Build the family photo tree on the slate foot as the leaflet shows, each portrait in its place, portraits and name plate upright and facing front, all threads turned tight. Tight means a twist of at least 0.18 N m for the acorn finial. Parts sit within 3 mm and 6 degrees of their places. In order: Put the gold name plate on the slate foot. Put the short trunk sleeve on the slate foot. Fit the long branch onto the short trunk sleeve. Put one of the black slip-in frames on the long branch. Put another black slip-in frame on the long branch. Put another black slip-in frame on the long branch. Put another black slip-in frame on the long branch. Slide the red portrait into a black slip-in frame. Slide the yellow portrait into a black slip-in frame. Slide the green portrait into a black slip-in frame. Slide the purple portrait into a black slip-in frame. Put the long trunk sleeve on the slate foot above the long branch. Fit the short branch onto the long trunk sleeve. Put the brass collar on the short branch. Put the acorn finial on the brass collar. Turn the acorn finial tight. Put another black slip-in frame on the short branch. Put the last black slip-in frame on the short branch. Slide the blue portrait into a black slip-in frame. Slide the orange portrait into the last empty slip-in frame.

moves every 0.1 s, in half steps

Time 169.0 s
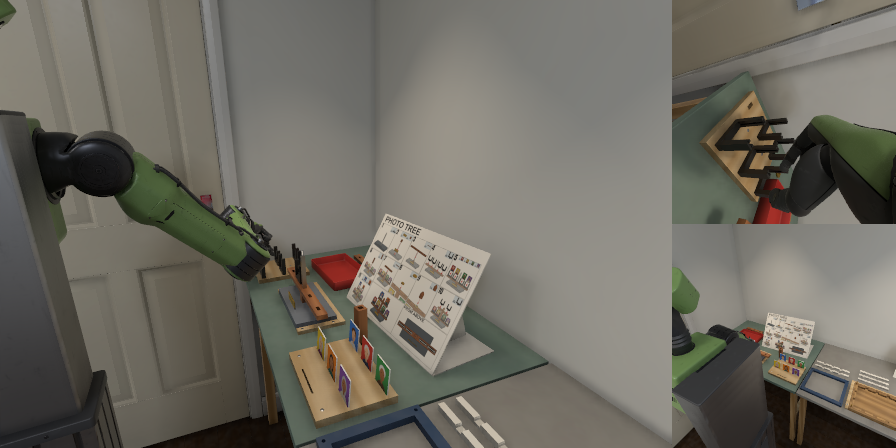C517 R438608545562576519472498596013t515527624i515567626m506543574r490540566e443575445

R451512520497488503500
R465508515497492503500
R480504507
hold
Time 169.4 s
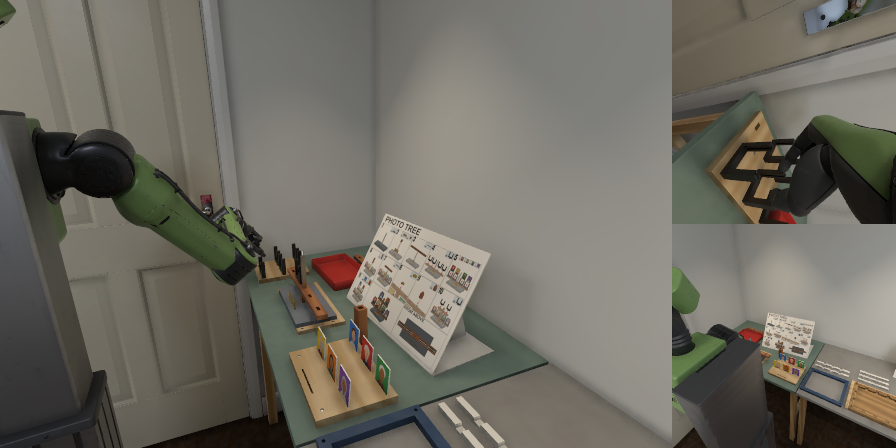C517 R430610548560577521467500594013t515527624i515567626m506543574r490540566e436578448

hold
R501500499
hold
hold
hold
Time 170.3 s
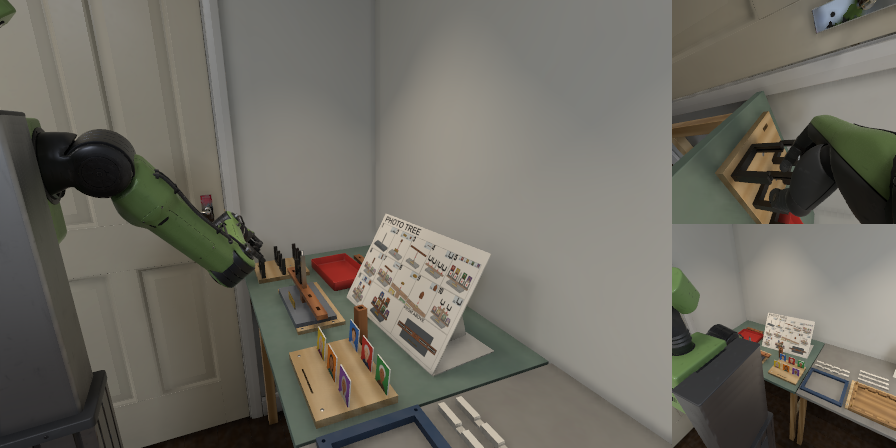C517 R430616548558579521466500594013t515527624i515567626m506543574r490540566e435579447

R500532500498500504500
R499520501
hold
R499502499
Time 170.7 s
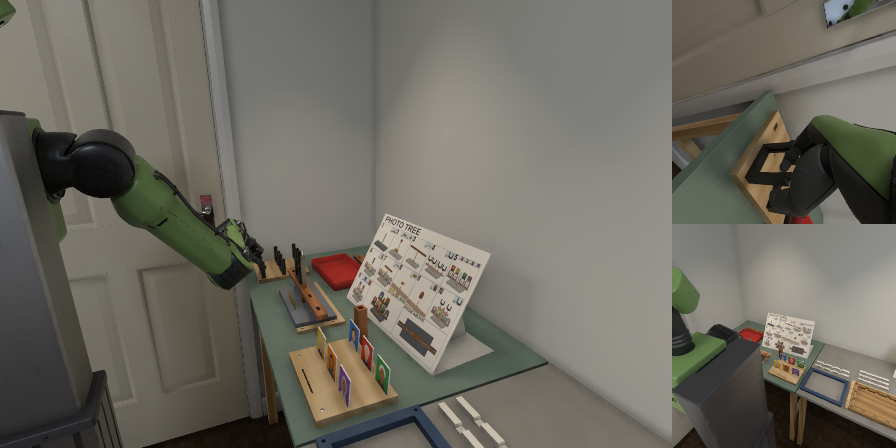C517 R430621548557580520466500594013t515527624i515567626m506543574r490540566e433580446

hold
hold
hold
Rt500504501i500495500
hold
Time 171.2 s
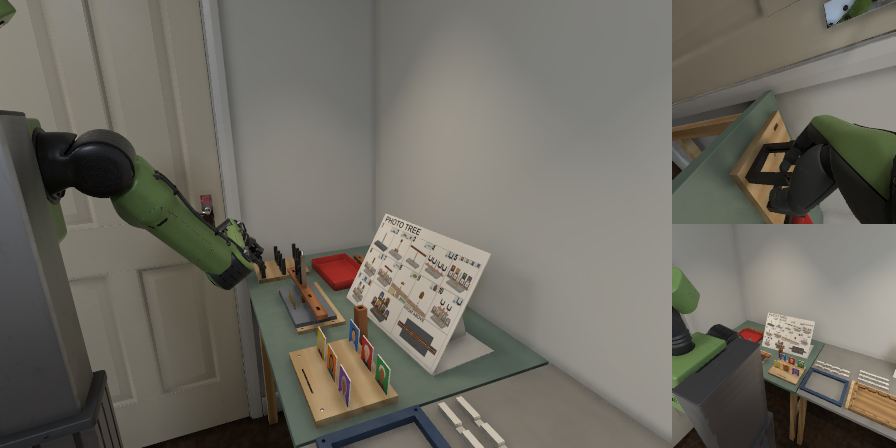C517 R430621548557580521466500594010t515529625i515565626m506543574r490540566e434580446

Rt500505500i500494500
Rt500506500i500494500
Rt500506500i500494500
Rt500505500i501494500
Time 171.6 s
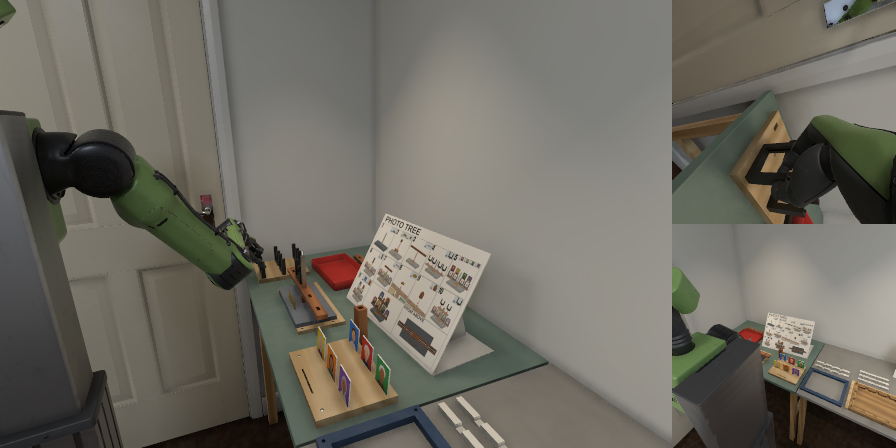C517 R430621548557580521466500594001t515535625i516558626m506543574r490540566e434580446

Rt500506500i501494500
Rt500505498i501495498
Rt501512496i502488495m500500498r500500498
Rt502519492i503481491m501500497r500500497
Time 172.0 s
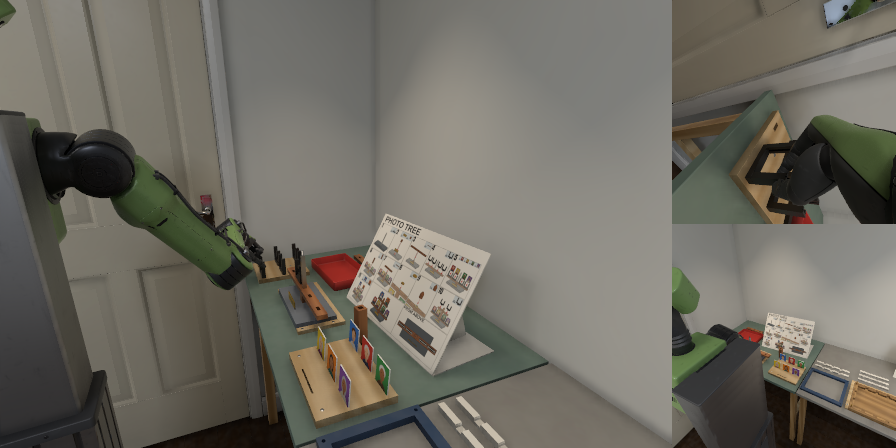C517 R430621548557580521466500594000t515537625i516556626m506543573r490540565e434580446

Rt502520492i503480491m501500497
Rt503521492m500500497r500500497
Rt502520492i502480491m500500497r500500497
Rt502520492i494479490m500500497
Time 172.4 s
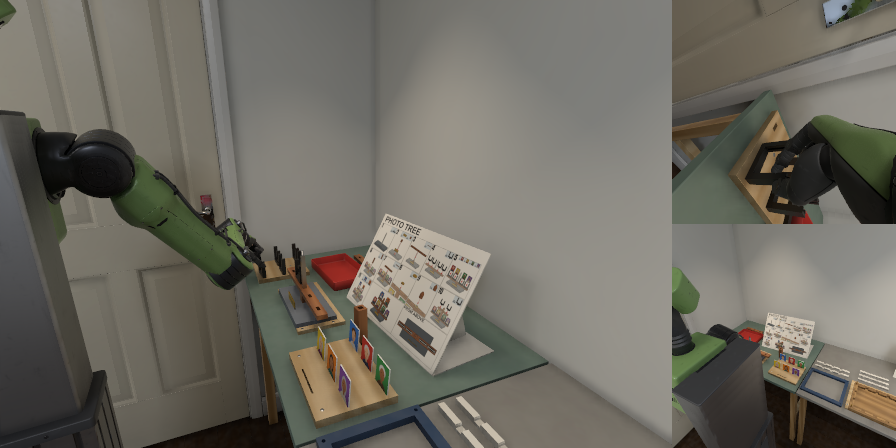C517 R430621548556580521466500594000t514538624i520556626m506543569r490540561e434580446

Rt503520492m500500497r500500497
Rt505520492r500497498
Ri504478490
Ri504481492
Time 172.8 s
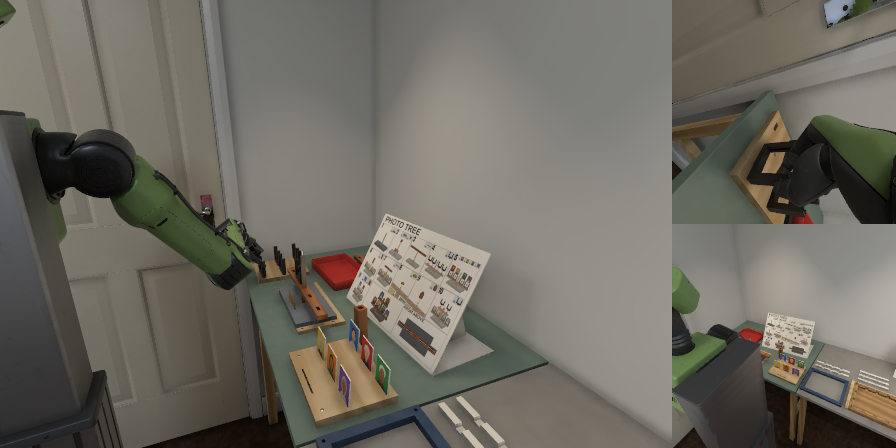C517 R430621548556580521466500594000t513538624i516555625m506543567r490538559e434580446

Rt505520492
Rt504520492i504480492
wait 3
R500500500
hold
hold
R500496500
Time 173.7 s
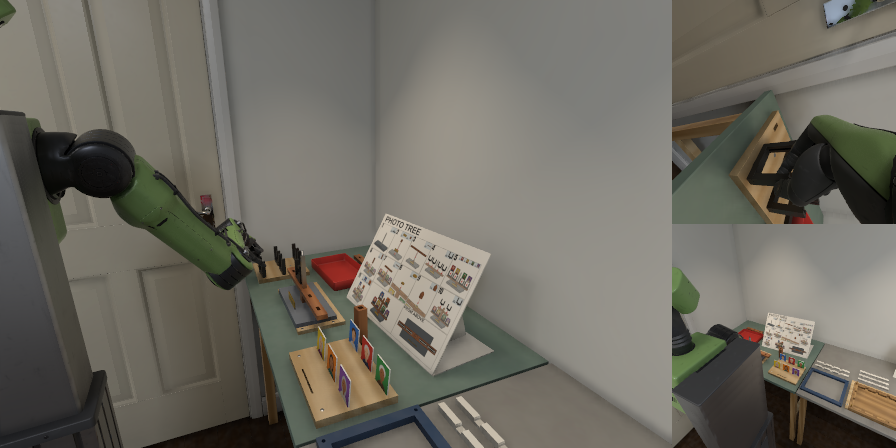C517 R430621548556580521466500594000t513538624i516556626m506543567r490537559e434580446

R500484500e500484500
R500472500e500470500
R500472500e500468500
R500486497e500484500
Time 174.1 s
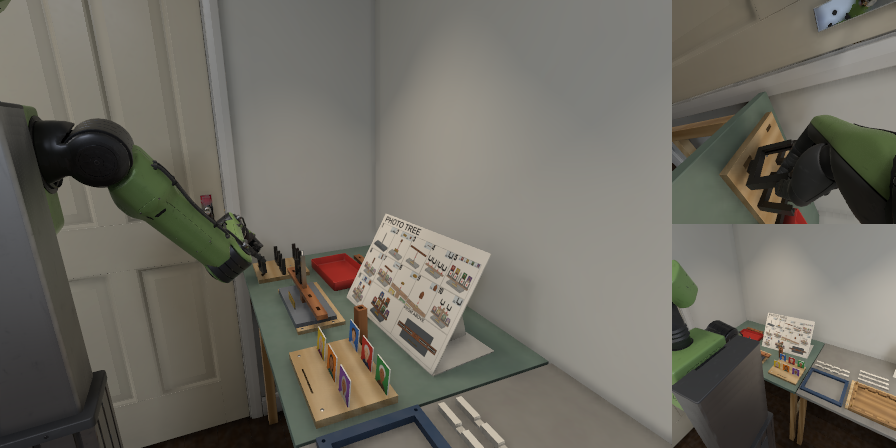C517 R430616548556580521466500594000t511538624i516556626m506543567r490537559e433576446

R500496500e500494500
hold
hold
hold
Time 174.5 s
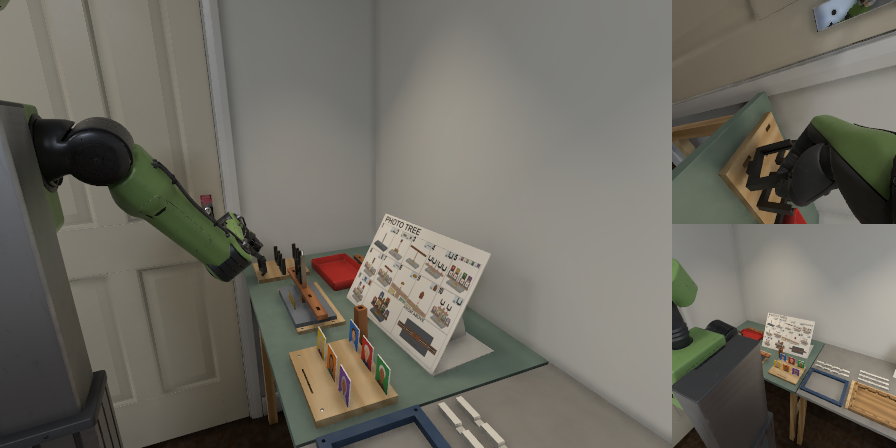C517 R430616548556580520466500594000t511538624i516555626m506543567r490537559e433575446

R499478499500500497500
R503456500502502496500
R524440497509506495500
R546434491514508498500
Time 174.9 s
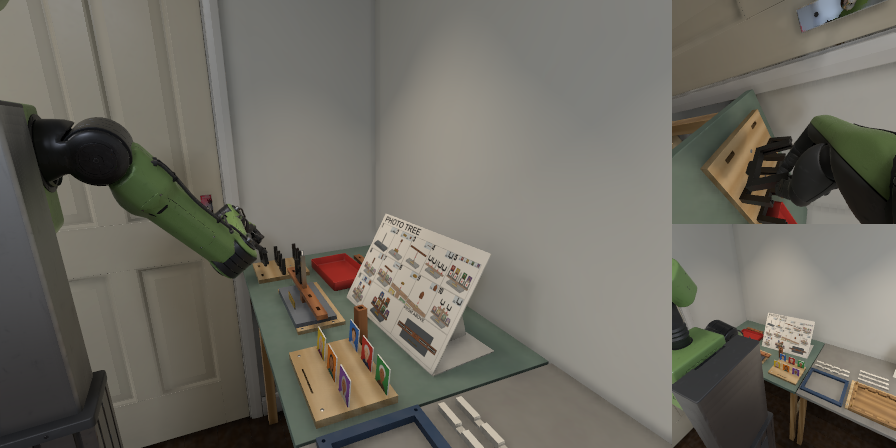C517 R432608548559578521467498595000t511538624i516555626m506543567r490537559e437573446

R562434485520510498500
R564436485521510500500
R557434486523508501500
R545432487522504504500
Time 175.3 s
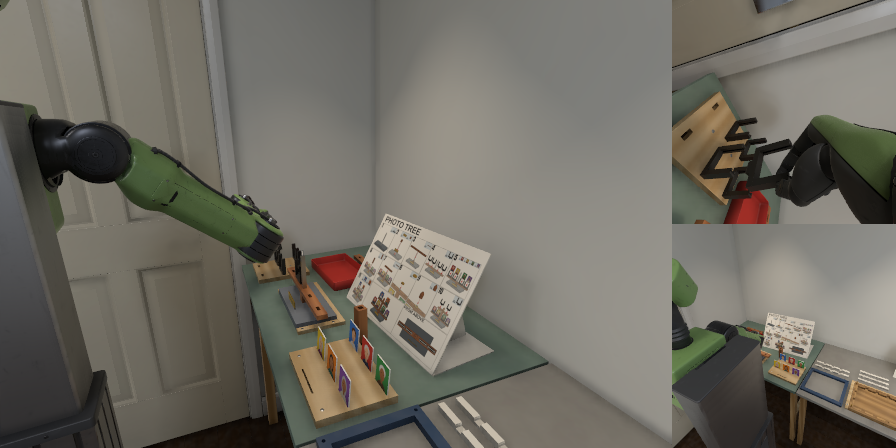C517 R446592545560574531474482595000t511539624i516555626m506543567r490537559e454563442

R526436484522500507500
R508440485518496508500
R492450485514492509500
R481460488511488509500
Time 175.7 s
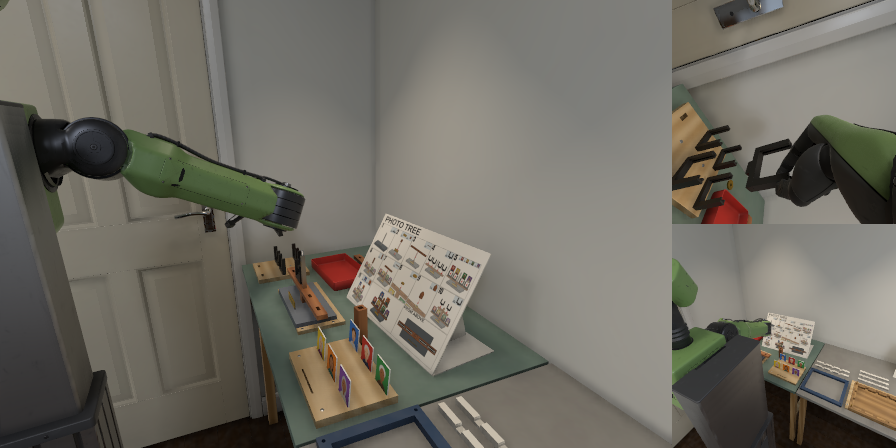C517 R447580543554573542472468590000t511539624i516555626m506543567r490537559e468544439

R474472489507490510500
R474482489502492509500
R485494492501494504500
hold
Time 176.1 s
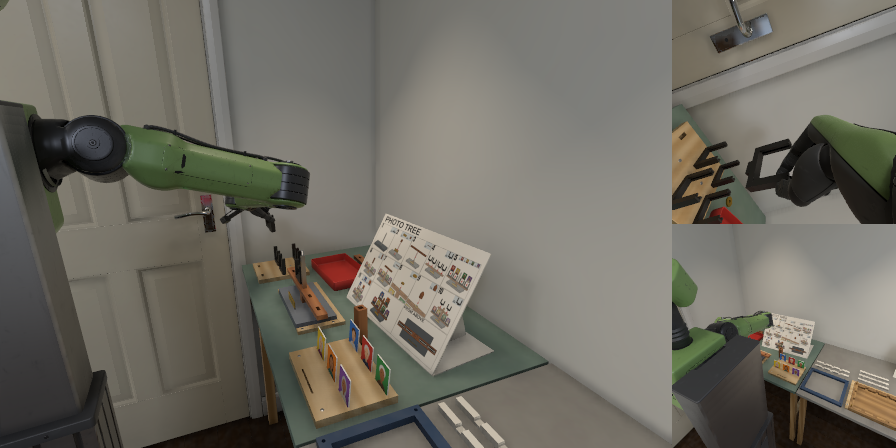C517 R442577541548574547468465588000t511539624i516555626m506543567r490537559e472533440

hold
hold
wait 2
B496500505
B484500519
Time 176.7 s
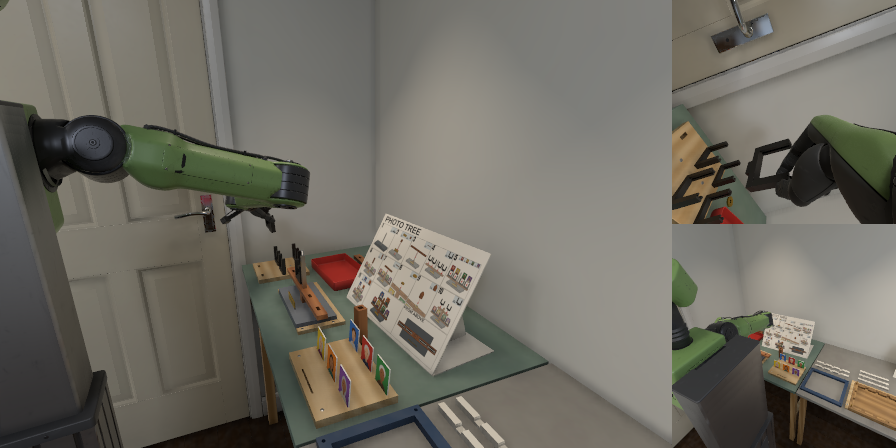C517 R442577541548574547468465588000t511539624i516555626m506543567r490537559e472532440

R499498499 B469499538
R499494493 B458498553
B453497558
R499498498 B454498554
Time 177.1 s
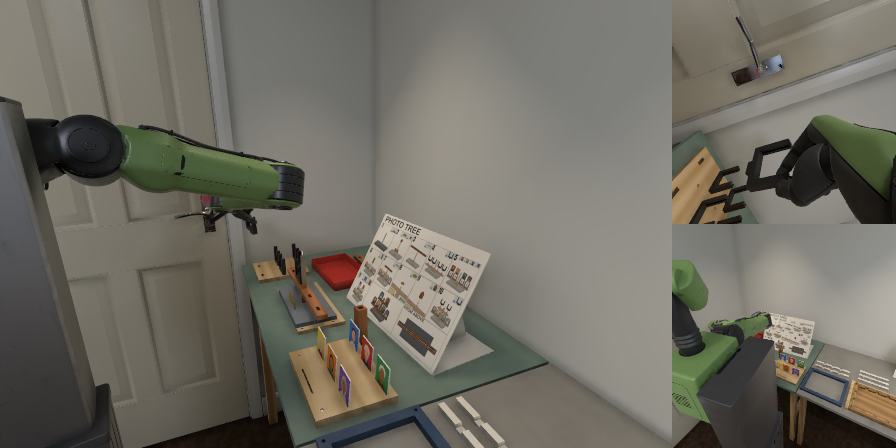C517 R425577535541574553456465583000t511539624i516555626m506543567r490537559e469533440

B464499542
B480499525
B493500506
R498504505 B500500485
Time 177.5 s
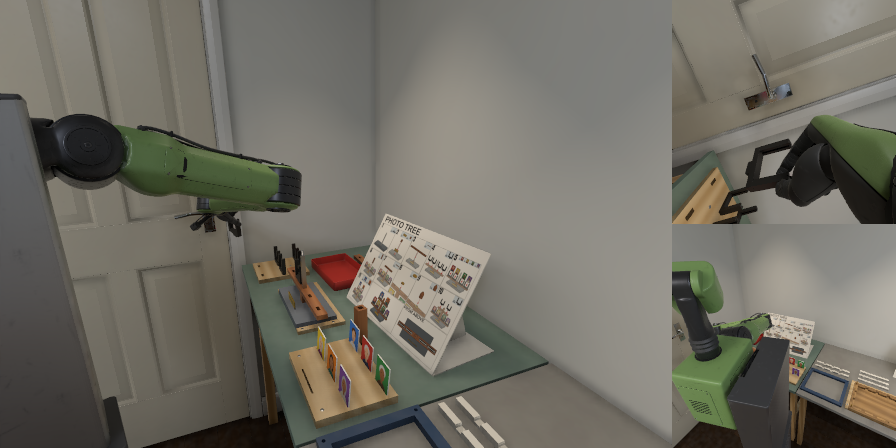C517 R416577530536574557449464579000t511539624i516555626m506543567r490537559e468534439

B501500468
R505498497 B501500454
R506496494 B500500442
R503498498 B500500433
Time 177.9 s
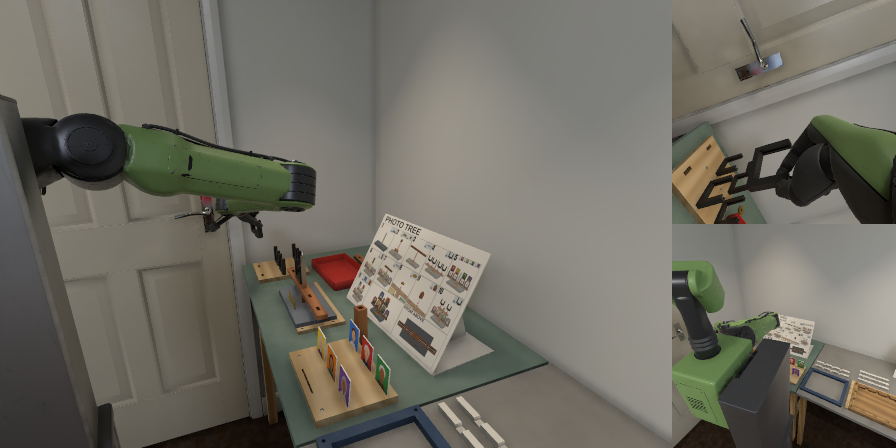C517 R439577525543574552460465584000t511539624i516555626m506543567r490537559e479531428

R500500500500502500500 B500500429
B500500428
B500500431
B500500437
